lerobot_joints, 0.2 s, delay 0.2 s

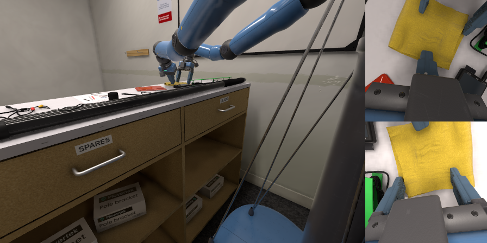R joints 11 57 47 18 -103 -101, 721 -271 922, 5 30 -95, 100 6 7, 84. L joints -24 60 36 27 -70 -52, 721 -175 930, 21 -57 -80, -95 -30 -3, 0. Torso joints 598. Camera -40 567 1041, 64 -69 -34, -74 -67 -2
{"right_j1.pos": 11.0, "right_j2.pos": 57.0, "right_j3.pos": 46.6, "right_j4.pos": 18.0, "right_j5.pos": -103.2, "right_j6.pos": -100.6, "right_grip.pos": 90, "left_j1.pos": -24.0, "left_j2.pos": 59.6, "left_j3.pos": 36.4, "left_j4.pos": 27.4, "left_j5.pos": -70.5, "left_j6.pos": -52.5, "left_grip.pos": 0, "t1.pos": 598.4}

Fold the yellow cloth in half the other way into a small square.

{"right_j1.pos": 11.1, "right_j2.pos": 55.6, "right_j3.pos": 48.7, "right_j4.pos": 18.3, "right_j5.pos": -102.7, "right_j6.pos": -100.8, "right_grip.pos": 90, "left_j1.pos": -23.8, "left_j2.pos": 60.7, "left_j3.pos": 32.9, "left_j4.pos": 28.1, "left_j5.pos": -67.7, "left_j6.pos": -53.4, "left_grip.pos": 0, "t1.pos": 598.2}
